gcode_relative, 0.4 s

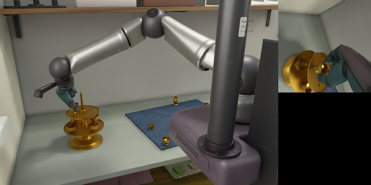R 524 419 187, 15 -40 -91, 93 36 -1, 16, tips 16 25 124, 16 67 125, 7 45 63, -10 42 56, -22 42 51. Base. Camera -417 456 569, 89 -31 -34, -33 -94 -1

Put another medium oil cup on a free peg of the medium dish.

G91 G1 X0.6 Y-0.1 Z-0.8 A0.0 B0.0 C0.0 S1.2
